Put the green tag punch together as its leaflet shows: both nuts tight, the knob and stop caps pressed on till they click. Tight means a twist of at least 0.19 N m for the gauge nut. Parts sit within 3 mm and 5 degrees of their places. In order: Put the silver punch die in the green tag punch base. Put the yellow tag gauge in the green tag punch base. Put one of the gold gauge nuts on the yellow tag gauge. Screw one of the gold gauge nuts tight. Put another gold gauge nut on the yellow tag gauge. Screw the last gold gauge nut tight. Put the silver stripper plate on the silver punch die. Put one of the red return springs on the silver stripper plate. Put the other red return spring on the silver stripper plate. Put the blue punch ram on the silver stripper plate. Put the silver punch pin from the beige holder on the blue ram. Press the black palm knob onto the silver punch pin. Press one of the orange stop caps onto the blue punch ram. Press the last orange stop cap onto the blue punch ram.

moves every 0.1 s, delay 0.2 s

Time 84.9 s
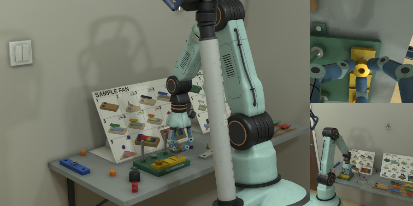C514 R523651668500600500532500405020t500482645i516509645m485508645e555521624

R500500500
Ri491494495m508495496
R500501500
R500502498
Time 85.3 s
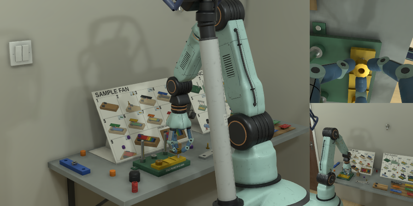C514 R523651668500600500532500405020t500481646i516509645m485508645e555520624

R500505498500500499500
R500507500
R500508501
R500508500500504500500
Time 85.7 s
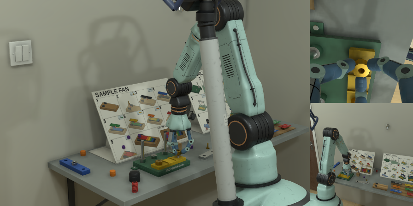C514 R523653667501600500532500405020t500481646i516509645m485508645e554521625

R500505500500523501500
R499501500500543501500
R500501500500552500500t500509495i488493494m509493495
R500502500499554500500t500511495i486493493m511492494
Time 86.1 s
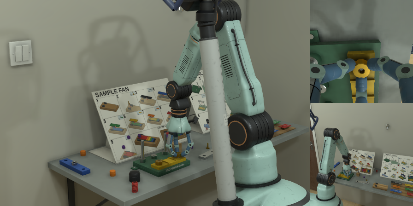C514 R523655667500600500499500400020t500481646i517508645m485508645e553522626

R500501500499555501500t500512494i485492492m512491493
R500501500500555501500
R499501499500555500500
R499501499500554500500m512492494
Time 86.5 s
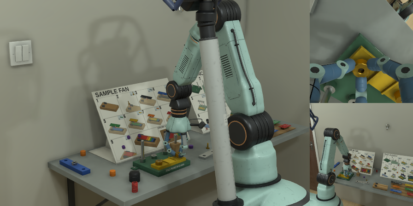C514 R523655667500600500427500432020t500481645i516508645m485508645e553522626

R499501499500555500500
R499501499500555501500
R499501499499555501500
R499501499499555501500i488493493m514493493
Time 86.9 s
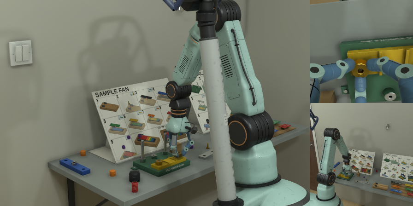C514 R523655667501600500400500507020t500481645i515508645m484507645e553522626

R499501499500554500500
R499501499500554500500
R499501499500554501500
R499501499500555501500
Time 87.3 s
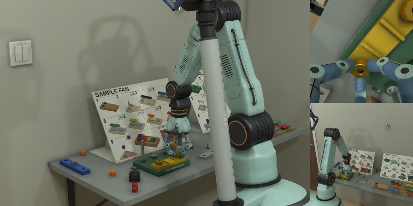C514 R523655668501600500437500578020t500481645i515508644m484507645e553522626

R498501499499555501500
R498500499499554501500i489491493
R498500499500555501500
R498501499500555500500m516492492
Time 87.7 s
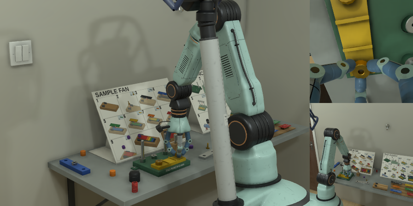C514 R523655667500600500514500599020t500482645i515509645m484508646e553522627

R497501500500555500500
R497500500500555501500
R497500500500555501500
R497500500500554501500t500510496i487489493m514489492
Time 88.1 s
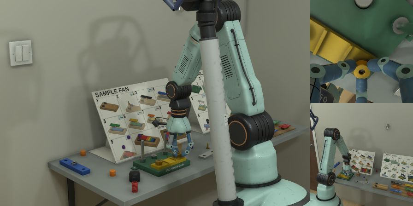C514 R523655667501600500582500557020t500483645i516510645m485510646e552522627

R497500500500555501500
R498500501500554501500t500509496i485489492
R498500501500554500500
R498501501500551500500
